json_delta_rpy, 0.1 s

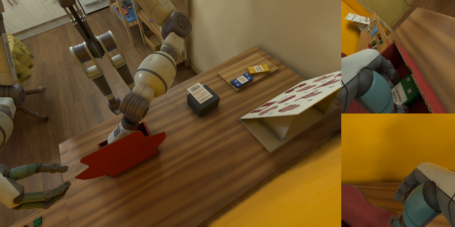R 689 -268 218, 3 71 -70, 100 -6 -1, 34, tips 21 31 153, 30 85 154, 5 85 155. L 621 -84 33, 20 -2 -98, 6 100 0, 51, tips 22 -23 153, 30 -96 154, 5 -93 155. Base. Camera 952 35 688, -49 18 -85, 50 86 -11

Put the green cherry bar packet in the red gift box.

{"left": {"position": {"x": 0.0, "y": -0.3, "z": -1.4}, "grip": 0.30, "thumb": {"thumb_x": 0.5, "thumb_y": 6.0, "thumb_z": 0.7}, "index": {"index_x": 0.0, "index_y": -1.2, "index_z": 0.1}, "middle": {"middle_x": -0.2, "middle_y": -3.9, "middle_z": 1.0}}}
